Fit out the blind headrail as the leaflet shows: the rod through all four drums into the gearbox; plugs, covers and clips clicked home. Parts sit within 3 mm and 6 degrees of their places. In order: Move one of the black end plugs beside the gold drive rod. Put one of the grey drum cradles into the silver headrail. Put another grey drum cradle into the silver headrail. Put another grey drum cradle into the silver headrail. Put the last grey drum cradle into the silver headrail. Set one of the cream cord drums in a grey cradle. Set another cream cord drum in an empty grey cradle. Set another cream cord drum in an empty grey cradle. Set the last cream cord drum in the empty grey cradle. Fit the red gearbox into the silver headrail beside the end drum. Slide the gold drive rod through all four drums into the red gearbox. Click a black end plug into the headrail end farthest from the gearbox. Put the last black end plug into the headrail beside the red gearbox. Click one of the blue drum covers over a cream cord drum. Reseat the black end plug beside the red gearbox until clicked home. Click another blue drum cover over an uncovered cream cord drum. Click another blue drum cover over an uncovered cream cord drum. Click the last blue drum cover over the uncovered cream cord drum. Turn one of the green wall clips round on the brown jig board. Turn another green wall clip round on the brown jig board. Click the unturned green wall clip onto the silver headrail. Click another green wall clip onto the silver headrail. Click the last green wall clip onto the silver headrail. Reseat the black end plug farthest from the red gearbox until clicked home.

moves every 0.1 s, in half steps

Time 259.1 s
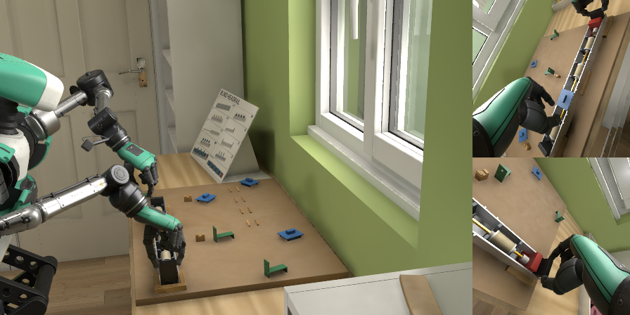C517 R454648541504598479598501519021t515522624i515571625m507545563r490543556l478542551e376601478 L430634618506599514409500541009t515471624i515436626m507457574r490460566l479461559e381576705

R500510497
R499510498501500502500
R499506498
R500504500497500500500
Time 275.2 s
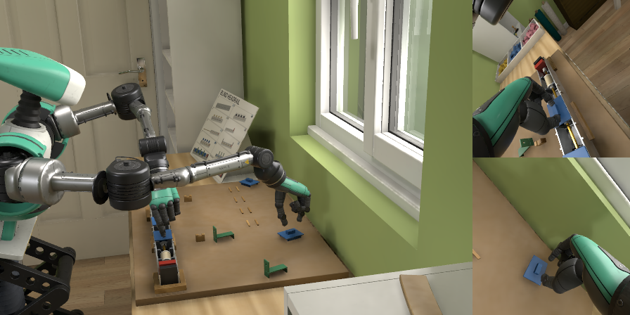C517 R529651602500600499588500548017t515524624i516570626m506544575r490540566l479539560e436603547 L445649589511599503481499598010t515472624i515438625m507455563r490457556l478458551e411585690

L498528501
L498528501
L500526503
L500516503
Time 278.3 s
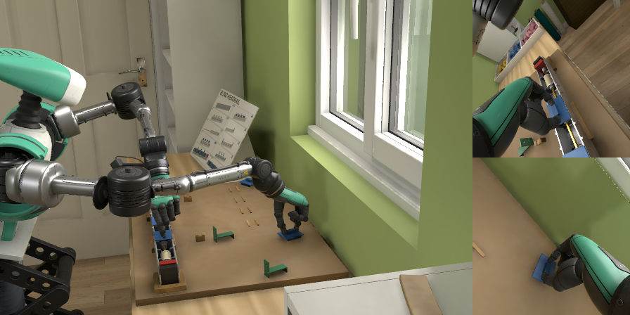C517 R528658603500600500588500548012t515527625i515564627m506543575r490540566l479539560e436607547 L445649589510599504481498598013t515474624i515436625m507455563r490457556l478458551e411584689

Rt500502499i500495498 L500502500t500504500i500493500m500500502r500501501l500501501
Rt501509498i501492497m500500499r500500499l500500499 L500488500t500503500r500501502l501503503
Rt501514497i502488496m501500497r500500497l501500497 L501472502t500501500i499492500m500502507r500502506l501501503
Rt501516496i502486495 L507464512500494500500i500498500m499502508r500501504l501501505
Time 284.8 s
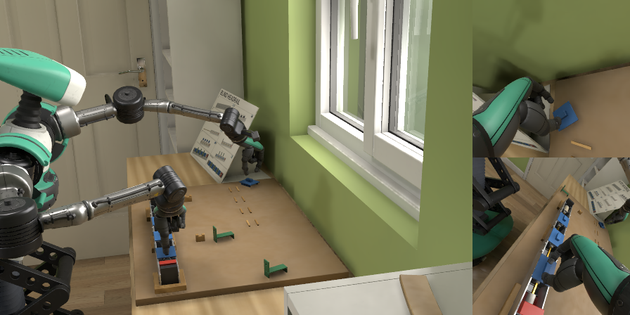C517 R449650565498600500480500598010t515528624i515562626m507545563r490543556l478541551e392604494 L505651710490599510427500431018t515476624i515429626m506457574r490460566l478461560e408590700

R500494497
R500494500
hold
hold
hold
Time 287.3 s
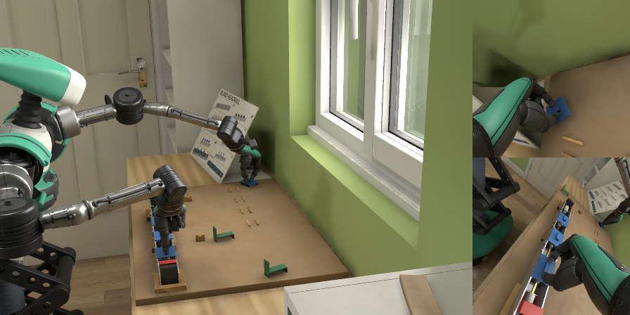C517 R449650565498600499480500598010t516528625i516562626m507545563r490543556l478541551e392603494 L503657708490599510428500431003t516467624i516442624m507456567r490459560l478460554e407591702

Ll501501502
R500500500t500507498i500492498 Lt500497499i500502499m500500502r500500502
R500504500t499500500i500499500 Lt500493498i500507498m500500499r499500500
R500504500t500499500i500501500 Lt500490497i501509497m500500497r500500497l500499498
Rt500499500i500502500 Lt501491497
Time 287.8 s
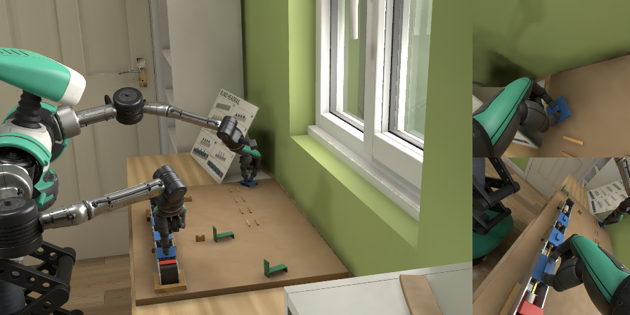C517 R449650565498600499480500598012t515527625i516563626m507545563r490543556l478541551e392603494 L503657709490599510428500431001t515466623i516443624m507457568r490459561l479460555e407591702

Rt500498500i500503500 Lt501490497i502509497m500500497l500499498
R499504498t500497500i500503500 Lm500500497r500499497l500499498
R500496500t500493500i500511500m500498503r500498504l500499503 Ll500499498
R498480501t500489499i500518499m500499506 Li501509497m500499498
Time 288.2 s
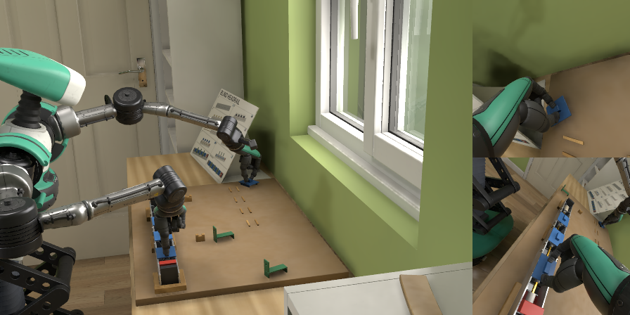C517 R449650565498600499480500598017t516523625i516567626m507544564r490543557l478541551e392603494 L503657709490599511428500430001t516466623i517443624m507456564r490458557l478459552e407591702

R506466501499504498500t500485500i500520499m500500507r500498507l501498506 Lr499499499l500499499
R518464496499512498500i499513500m500500506l500499504
R539474492498524497500i499505500m499500505r500500504l500500502
R565486489496536495500r500500502l500500502
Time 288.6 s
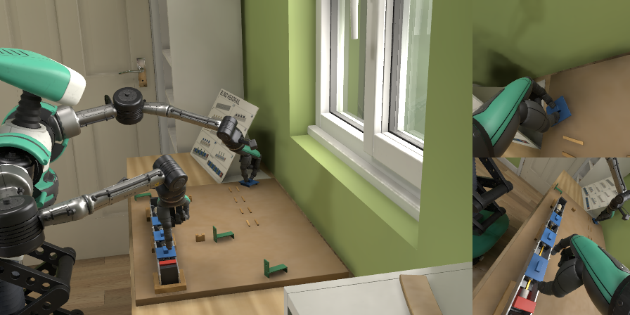C517 R453644564499600498489502599041t515509625i515587625m507544572r490541563l478540557e392603494 L503657709490599510428500431001t516466623i516444624m507455563r490457556l478458551e407591703

R588494486495546494500i500499500m500500502r500500502
R602498484494554492500
R608500481494560492500m500500501r500500501l501500501e534498517 L499494498
R610498482492560493500l501500501e540496522 L499484498e499486496
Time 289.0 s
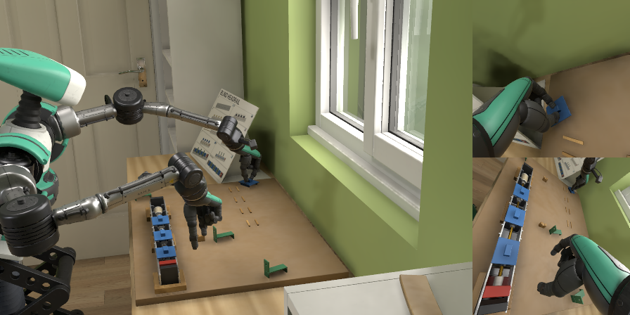C517 R473643561501600494526506596041t516508625i515586625m506544574r490541565l478539558e399603497 L503657708490599510428500431001t515466623i516444624m507455563r490457556l478458551e407591703

R612498480491560492500e549498530 L499468498
R610498482489560493500l500500501e554498536 L498450497500502500500
R610500482491560495500 L483444485500504500500
R609500483489558496500 L470432468498508501500
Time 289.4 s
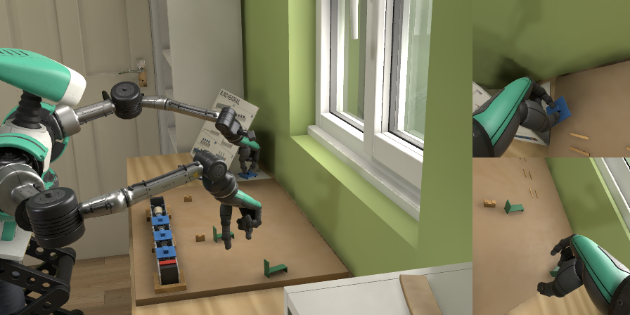C517 R497643556500599487565510576041t516508625i515586625m506544574r490541566l479539559e410603505 L501648707490599511427500432001t515466623i516443624m507455563r490457556l478458551e405586704

R599506483489554496500 L449440446498514501500
R581516487490546497500 L429460423498518501500e458448533
R557526491493532498500 L415482409498520504500e458454531
R529532495495518497500 L410492405498520504500e461462525
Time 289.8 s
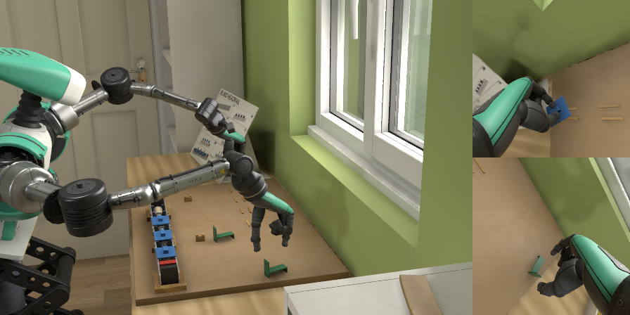C517 R514646553495598482585514550041t516508625i515586625m506544574r490541566l479539560e421603515 L488639693491599512419499441001t515466623i516443624m507455563r490457556l478458551e397575711

R510530497498508497500 L410498405498522504500e469472519
L410500405497522505500e476480514
R500502500499502498500 L413498406497520505500e481480508
L411500407497520505500e486480501
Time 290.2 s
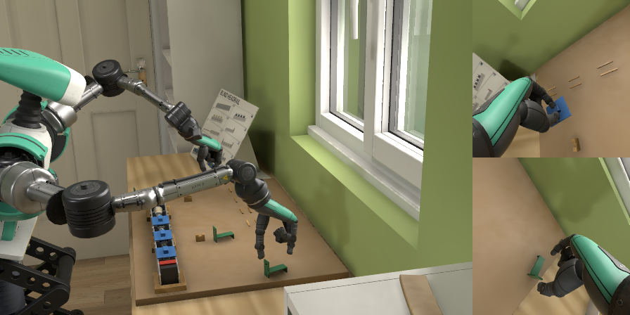C517 R516650553495598481587514546041t516508625i515586625m506544574r490541566l479539560e421604516 L469639673491599512411497454001t515466623i516443624m507455563r490457556l478458551e391570714

R500498500 L410498405498522504500e493478491
L410500405498522504500e497480487
L412498404498522504500e502480480
L413498406498520504500e509482473
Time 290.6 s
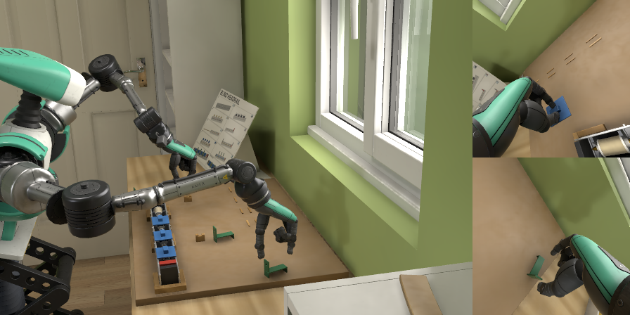C517 R516650553495598480588514546041t516508625i515586625m506544574r490541566l479539560e421604516 L451639654491599513405496468001t515466623i516443624m507455563r490457556l478458551e390565712

L420504415498518504500e514486469
L434512430498516504500e516490469
L453522450498512504500e517498474
L473532473
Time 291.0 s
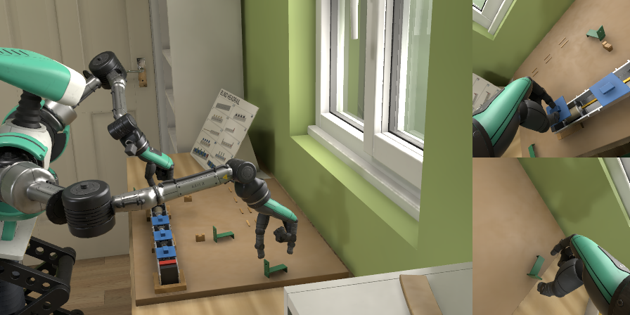C517 R516650553495598480588514546041t516508625i515586625m506544574r490541566l479539560e421604516 L437642639491599514402494479001t515466623i516443624m507455563r490457556l478458551e393563705

L489530489498504501500
L498516497
hold
hold
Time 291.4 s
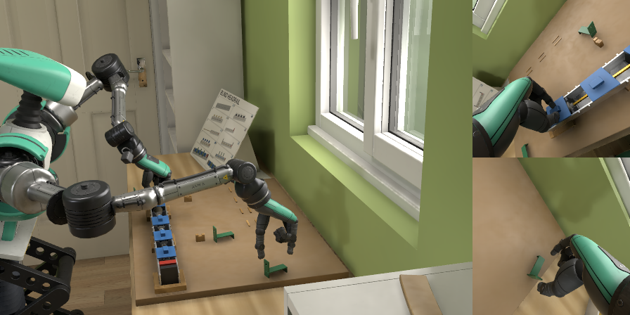C517 R516650553495598480588514546041t516508625i515586625m506544574r490541566l479539560e421604516 L436646638491599513402493481001t515466623i516443624m507455563r490457556l478458551e395564704

hold
L501498502500498500500
L501500502499496498500
L501502502498494497500
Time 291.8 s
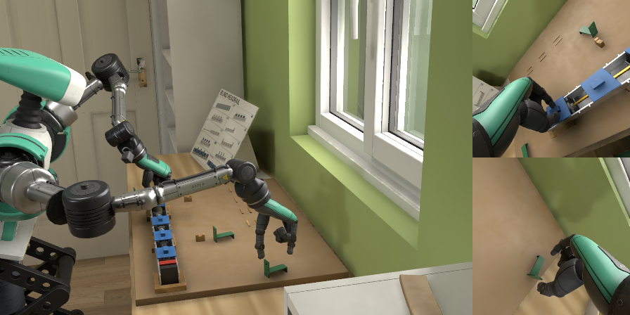C517 R516650553495598480588514546041t516508625i515586625m506544574r490541566l479539560e421604516 L436646638491599513402493480001t515466623i516443624m507455563r490457556l478458551e395564704

L501506502
L500508500
L502508499
L503504500
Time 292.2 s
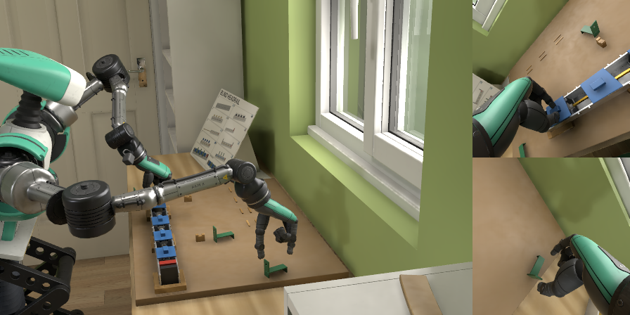C517 R516650553495598480588514546041t516508625i515586625m506544574r490541566l479539560e421604516 L436647638491599512403494478001t515466623i516443624m507455563r490457556l478458551e395565704

L501504502
L500504500
L497508500501500494500
L494510499503500488500
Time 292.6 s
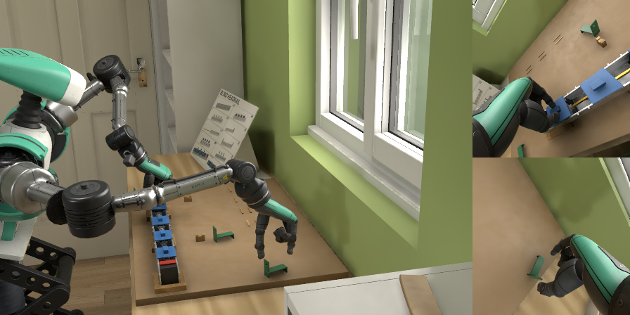C517 R516650553495598480588514546041t516508625i515586625m506544574r490541566l479539560e421604516 L436649638493599512403496478001t515466623i516443624m507455563r490457556l478458551e396565704

L493508498503500488500
hold
hold
L498504501
L498510501
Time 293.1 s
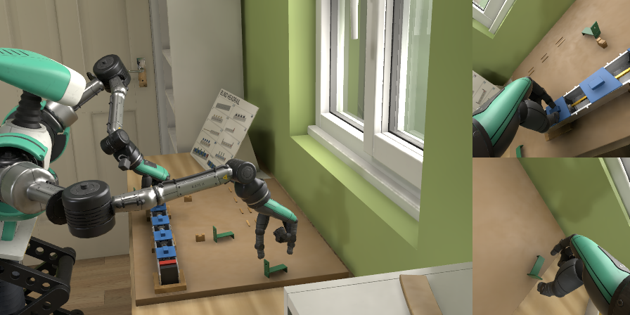C517 R516650553495598480588514546041t516508625i515586625m506544574r490541566l479539560e421604516 L436649638499599513403501478001t515466623i516444624m507455563r490457556l478458551e396565703

L498518501e505502496
L498524501e507502492
L498528501
hold
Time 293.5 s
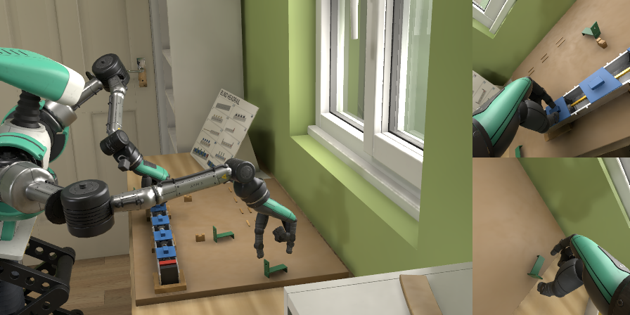C517 R515649553495598480588514546041t516508625i515586625m506544574r490541566l479539560e421604516 L436650638499599513403502478001t515466623i516444624m507455563r490457556l478458551e396564702

hold
L498516501
L498504501
L498498501
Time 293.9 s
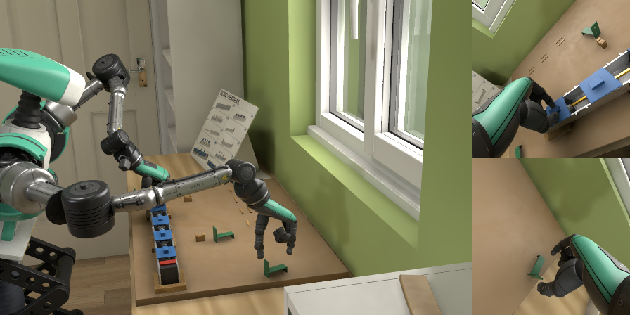C517 R515650553495598480588514546041t516508625i515586625m506544574r490541566l479539560e421604516 L436650638498599513403501478001t515466623i516444624m507455563r490457556l478458551e396564702

L498492501
hold
hold
hold
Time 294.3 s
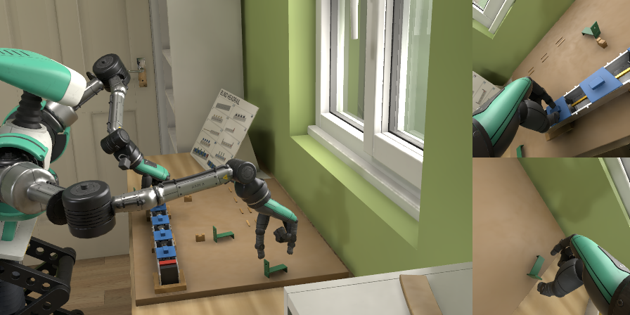C517 R516650553495598480588514546041t516508625i515586625m506544574r490541566l479539560e421604516 L436649638498599513402501478001t516466623i516443624m507455563r490457556l478458551e396564703

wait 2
R497504502
R497510505500502500500
R498524504
R498534501
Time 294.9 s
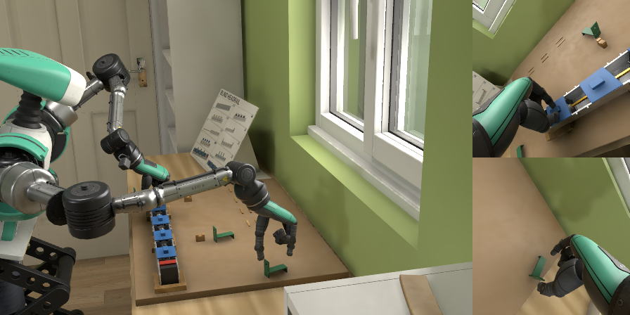C517 R515652554495598480588514545041t516508625i515586625m506544574r490541566l479539560e421605516 L436649638498599513402501478001t516466623i516443624m507455563r490457556l478458551e396564702

R500538500
R500532500
R498522501
R497512500
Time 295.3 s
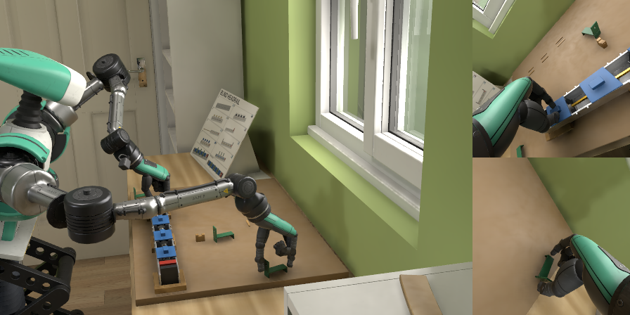C517 R515659554495598480588514545041t516508625i515586625m506544574r490541566l479539560e421607516 L436649638498599513402501478001t516466623i516443624m507455563r490457556l478458551e396564703

R499506498 Lt500490497i502510497m500499499r500499499
hold
hold
hold
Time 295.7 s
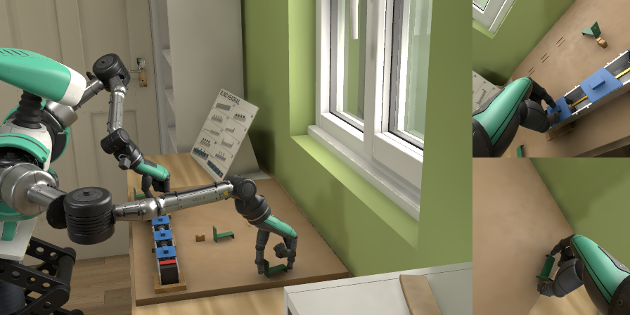C517 R515660553495598480588514545041t516508625i515586625m506544574r490541566l479539560e421608516 L436649638498599513402501478001t515466623i517443625m507455562r490457556l478458551e396564703

hold
Ri500497500 L497502500t500492498i501508497
Rt500503500i500495500 L497506500t500497499i500503499
Ri500495500 Lt500501500i500499500
Ri500495500 Lt500502500i500499500
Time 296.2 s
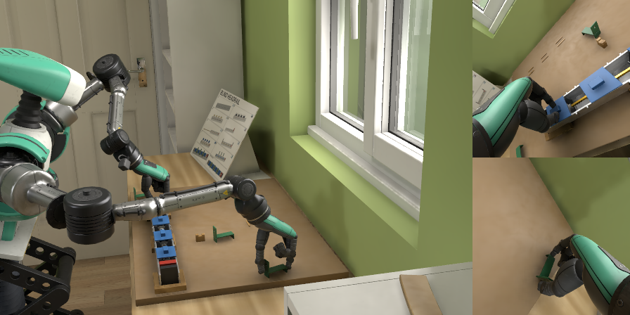C517 R515660553495598480588514545037t516510625i515581625m506544574r490541566l479539560e421608516 L436649638499599513402501478002t515466623i517442625m507455562r490457556l478458551e396564702

Rt500503500i500495500 Lt500502500i500498500
Ri500495500 L500502500t501503500i500498500
Rt500503500i500499500 L500486500t500506500i499492500m500500502r500501501l500501501
Rt500505499i501494499m500500499l500500499 L498470501500502500500t500512500i499483500m500503504r500500503l500500503
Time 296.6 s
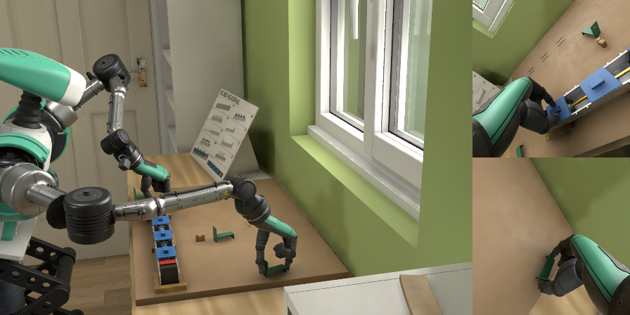C517 R515660554495598480588514545034t515511625i515578625m506544574r490541566l479539560e421608516 L436649638498599513402501478008t515470623i517439625m507455563r490457556l478458551e396564703

Rt500513498i501486498m500500497r500500497l500500497 L505464506500512500500t500516501i499481500m500502507r500501504l500501504
Rt501519497i502480496l501500497 L511470514500526500500t500518501i499482500m499502508r500502507l501502506
Rm500500497r500500497 L517480525499538498500i499488500m499500506l501503504e459504555
Rt501521497i502479496m500500497r500500497l501501498 L522490534500548497500m500499504r500500503l500500502e452514566
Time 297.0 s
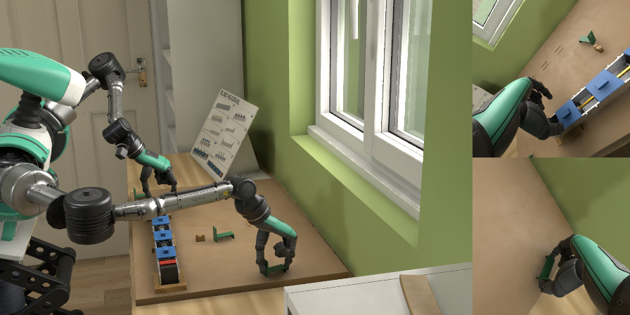C517 R515660553495598480588514545032t515513624i515576625m506544571r490540563l479539557e421608516 L438642641501599513400501495037t515489625i515417625m506457572r490459563l478460557e390564711

Rm500500497l501500498 L522496541499558496500r500500502l500500502e442530579
R498496501m500500497r500500497l500500498 L522498544498564497500m500500502r500500502e435542582
R498486501m500500497r500500497l500500498 L520498545498566497500e433544573
R500478500500498500500 L518500545498566497500r500501501e439548561
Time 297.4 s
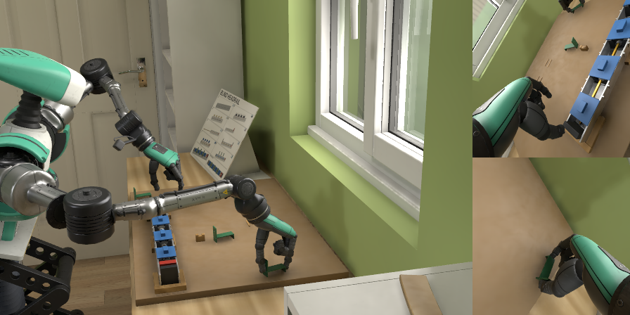C517 R515659554495598480588514545032t515513624i515576625m506544567r490540559l479540554e421608516 L443642650508599511408503538041t515492625i515415625m506457574r490459565l478461559e377571726

R497476500500488500500m500500497r500501498l500501498 L515500544499566496500l501500500e445560556
R494482502500476500500 L510500545499566496500e452564548
R490488503500464500500 L508500545498568497500e463564537
R487492503500454500500m500501498r499501498l500501499 L503498543496568495500e473560527
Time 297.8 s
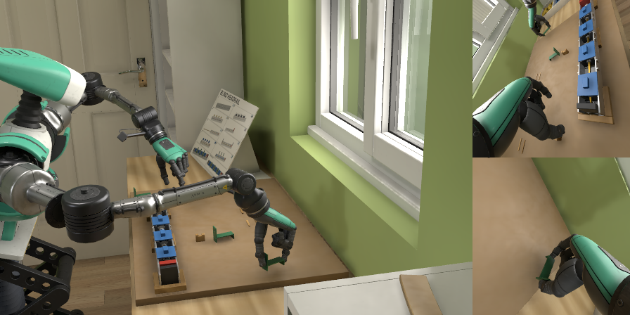C517 R514655554498598480580514559032t515513624i515576625m506544564r490541558l479541552e420606515 L446642659513599505436505577041t515492625i515415625m506457574r490460566l479460559e367583736

R482498504500446500500 L495500542498566497500e482548516
R481500505500440500500 L491500540498566497500e492536509
R481498505500438500500 L484498538496568498500e502528503
R478498505500436500500e506500508 L477500536497568500500e508518501
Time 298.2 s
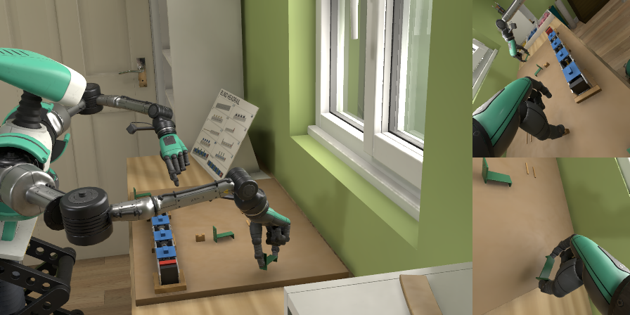C517 R511654555507598481548513586032t515513624i515575625m506545563r490542556l478542551e420608515 L444642667516599495479508597041t515492625i515415625m506457574r490460566l479460559e365592739

R478502505498436501500e510500513 L470500534497568500500e513512497
R481498505500438500500e514500517 L466498532497570500500e516506495
R481502505498438501500e519504524 L459502532498570501500
R482498504498440501500e517500525 L456500532498568501500
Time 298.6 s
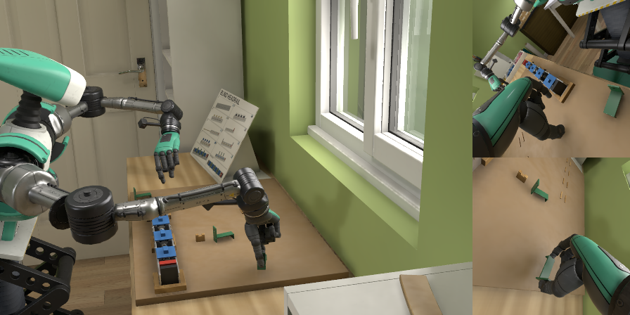C517 R507655556515598486505514599032t515513624i515575625m506545563r490542556l478542551e422608518 L437642674512598485528511595041t515492625i515415625m506457574r490460566l479460559e367594739

R484500505498446501500 L452500530500568503500
R487500503500456500500 L447500527500568503500
R490504503500468500500 L444504526500568503500
R493508501500476500500 L443506525500566503500e513500494
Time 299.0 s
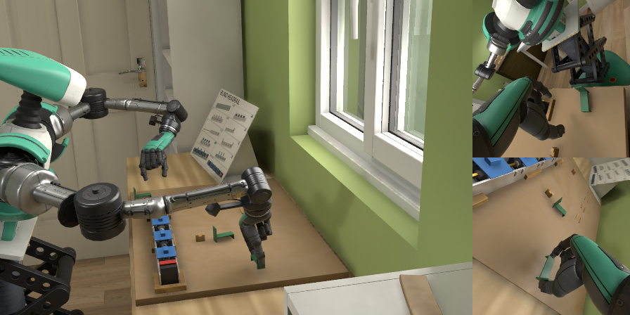C517 R504655557519598491472514595032t515513624i515575625m506545563r490542556l478542551e425608522 L427642680503598480569513572041t515492625i515415625m506457574r490460566l479460559e369595738

L448514521501558502500e508496497
R499502498498496501500 L457520516501550502500e509494495
L467526510502538503500e508496497
L478526505502526503500
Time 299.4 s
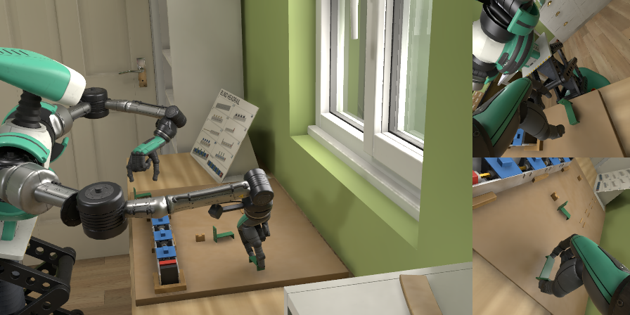C517 R504656557519598492466514593032t515513624i515575625m506545563r490542556l478542551e426608523 L417646683495598480589514543041t515492625i515415625m506457574r490460566l479460559e371595737

L490518503501514502500
hold
hold
hold
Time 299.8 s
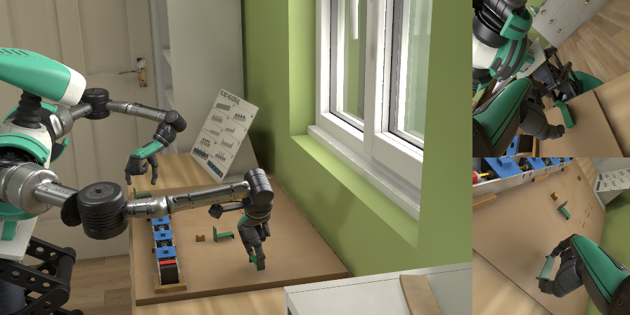C517 R504656557519598492467514593032t515513624i515575625m506545563r490542556l478542551e426608523 L416648684493598480592514537041t515492625i515415625m506457574r490460566l479460559e371595737

R498500501503500500500
R498506501506498501500
R498510501507498499500
R498510501506498501500
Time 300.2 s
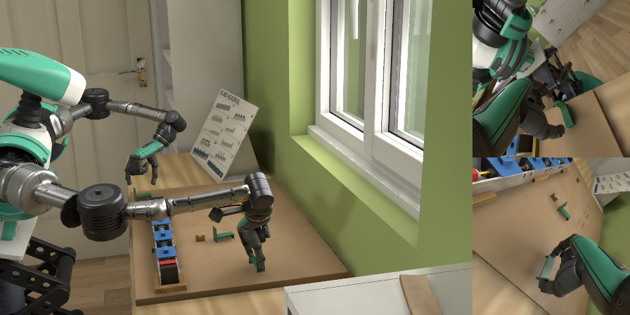C517 R504657558519598496466510593032t515513624i515575625m506545563r490542556l478542551e426609523 L416648684493598480592514537041t515492625i515415625m506457574r490460566l479460559e371595737

R498510501
R498512501
R500512500
R499510498
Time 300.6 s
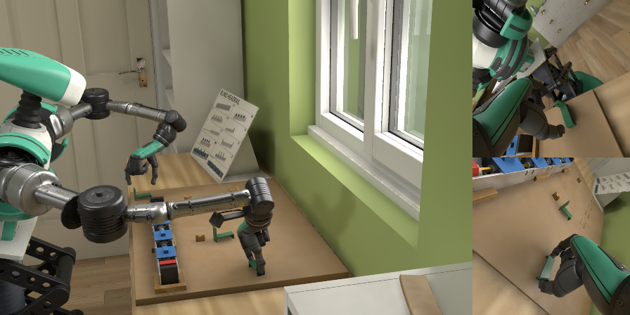C517 R504660558518598497465510593032t515513624i515575625m506545563r490542556l478542551e426610523 L416648684493598480592514537041t515492625i515415625m506457574r490460566l479460559e371595737

R499508498
R500498500
R500498500
hold
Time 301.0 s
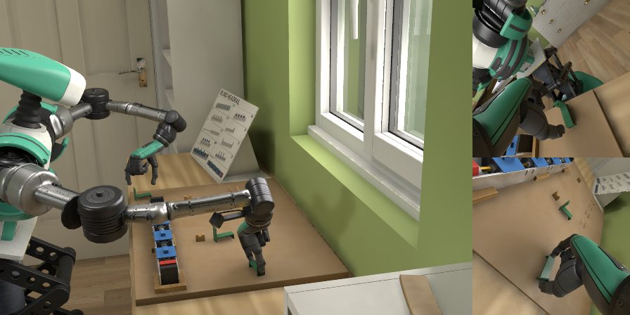C517 R504660558518598497465510593032t515513624i515575625m506545563r490542556l478542551e426611523 L416649684493598480592514537041t515492625i515415625m506457574r490460566l479460559e371595737

hold
hold
hold
Rt501518497i502482496r500501500
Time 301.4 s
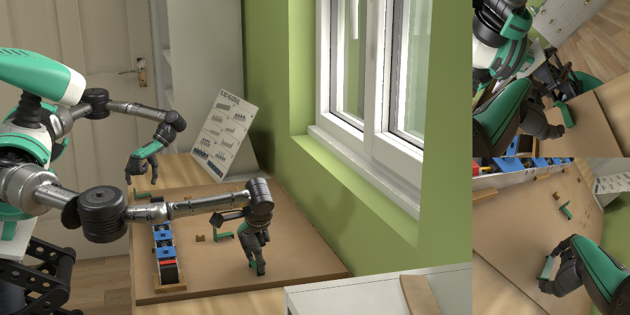C517 R504660558518598497465510593032t515513624i515575625m506545563r490542556l478542551e426611523 L416648684493598480592514537041t515492625i515415625m506457574r490460566l479460559e372595737

R499500498t501508499i501492499
Rt500499500i500501500r500499500
Rt500499500i500501500r500499500
Rt500499500i500502500
Rt500498500i500502500
Rt500496500i500505500m500500501
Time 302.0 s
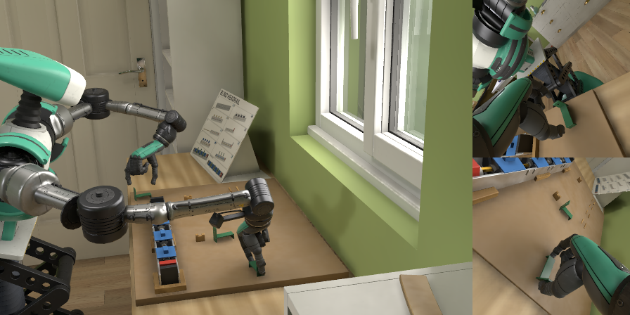C517 R503660558518598497465510593036t515510624i515578625m506545563r490541556l478542551e426611523 L416648684493598480592514537041t515492625i515415625m506457574r490460566l479460559e372595737

Rt500495500i500507500m500499505r500499502l500498504
Rt500498500m500498507r500499506l500499503
Rt500501500m500499507r500499505l501497504
Rm500500506l501499505
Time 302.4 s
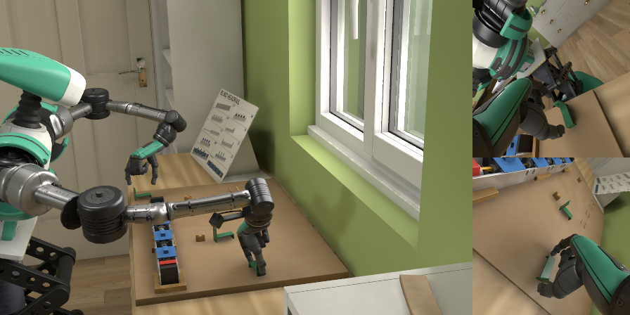C517 R503660558518598497465510593042t515507624i515585625m506543570r490540561l478540555e426611523 L416648684493598480592514537041t515492625i515415625m506457574r490460566l479460559e371595737

Rr500500502
Rm500500503r500500502
Rr500500502
R498498501r500500502l500500501
